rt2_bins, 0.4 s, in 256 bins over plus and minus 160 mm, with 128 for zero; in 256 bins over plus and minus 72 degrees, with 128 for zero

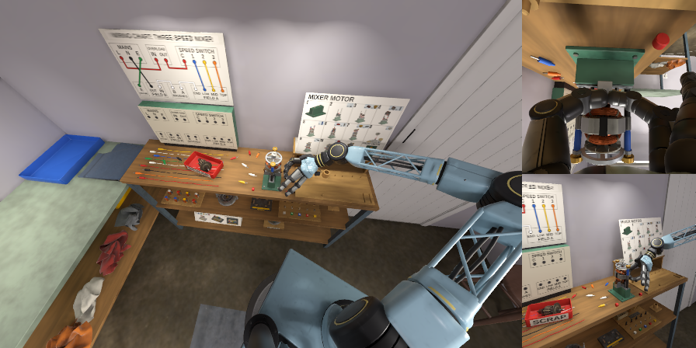R 527 417 78, -34 71 -62, -91 -42 1, 0, tips 0 -12 158, 30 109 169, 0 7 160, -30 114 166. Camera 14 242 806, 50 31 -81, 53 -85 0

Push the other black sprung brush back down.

0 127 131 128 128 128 128 255 128 128 128 128 128 128 128 128 128 128 128 128
